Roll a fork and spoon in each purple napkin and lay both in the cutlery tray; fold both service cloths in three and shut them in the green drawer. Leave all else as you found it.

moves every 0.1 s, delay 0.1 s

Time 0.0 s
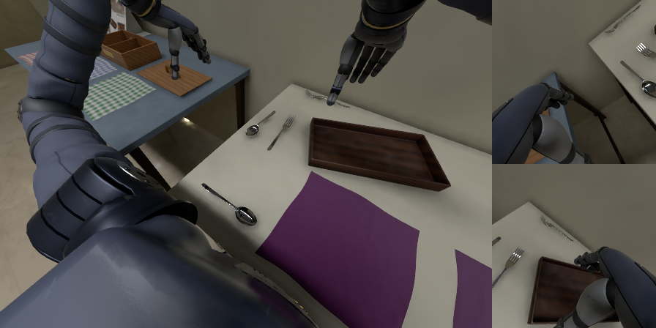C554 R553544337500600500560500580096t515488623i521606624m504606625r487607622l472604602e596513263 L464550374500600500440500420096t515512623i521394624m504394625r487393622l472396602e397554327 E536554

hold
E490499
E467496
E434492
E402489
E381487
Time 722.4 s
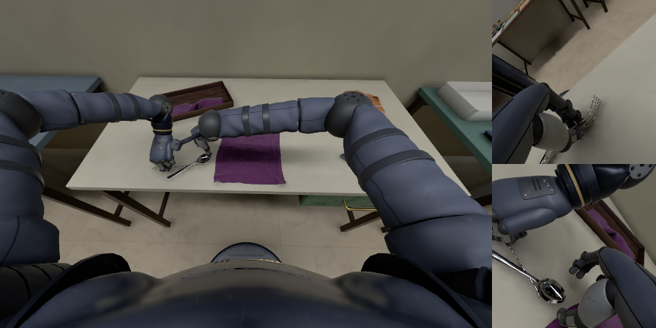C557 R462621350500600500442500582055t515512624i524582625m506582625r490541566l479539559e556558322 L425633339500600500515500599000t515461624i523449626m505447625r490458556l478458551e396545308 E500557

hold
L501500500
L499500500
L497499499
L495499499
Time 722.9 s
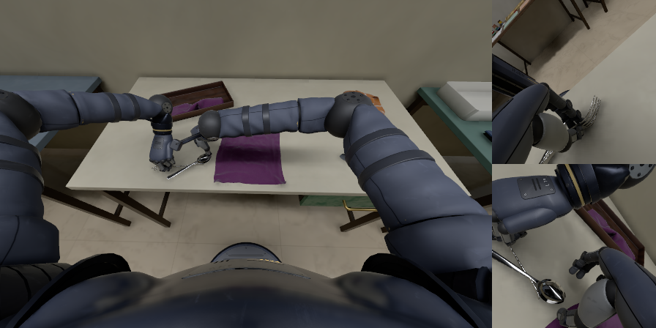C557 R462621350500600500442500582055t515512624i524582625m506582625r490541566l479539559e556558322 L425633339500600500515500599000t515461624i523449625m505447625r490458556l478458551e396545308 E500557

L494499499
L493500499
L493500499
L493499499
L493499498
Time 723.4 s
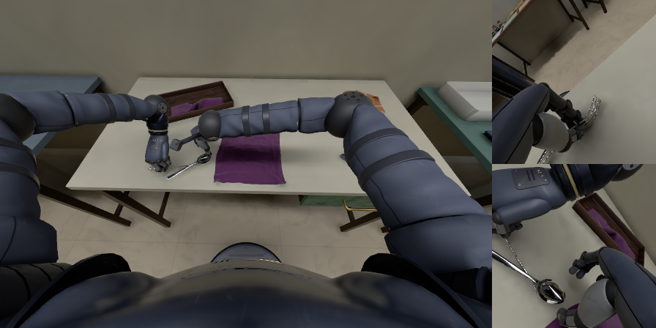C557 R462621350500600500442500582055t515512624i524582625m506582625r490541566l479539559e556558322 L421633338500600500515500599000t515461624i523449626m505447625r490458556l478458551e395545306 E500557

L492499498
L492499499
L492499499
L491499499
L490499499
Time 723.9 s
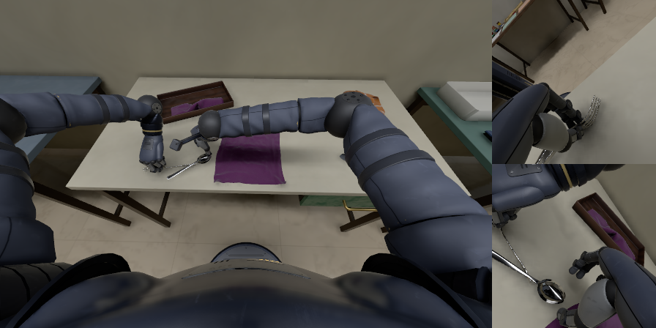C557 R462621350500600500442500582055t515512624i524582625m506582625r490541566l479539559e556558322 L416632338500600500515500599000t515461624i523449626m505447625r490458556l478458551e392545304 E500557

L490499498
L491499498
L490500498
L489500499
L489499499
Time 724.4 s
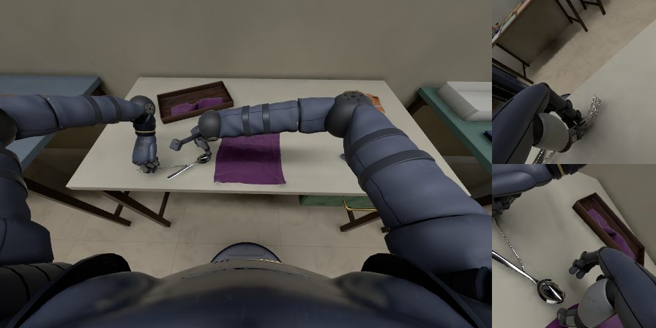C557 R462621350500600500442500582055t515512624i524582625m506582625r490541566l479539559e556558322 L411632337500600500515500599000t515461624i523449626m505447625r490458556l478458551e389545302 E500557

L489499498
L489499498
L491499499
Li497511495r500499500
hold
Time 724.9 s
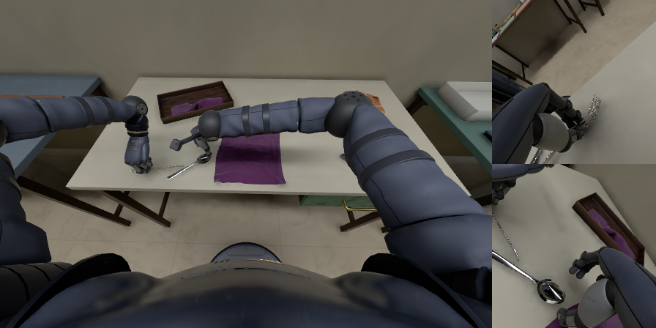C557 R462621350500600500442500582055t515512624i524582625m506582625r490541566l479539559e556558322 L405632336500600500515500599000t515461624i523449625m505447625r490458556l478458551e387544300 E500557

hold
R496504497 L499497500
R492509494500501500500 L497494501
R491510493500502499500 L496493502
R492510494501502500500 L497493502
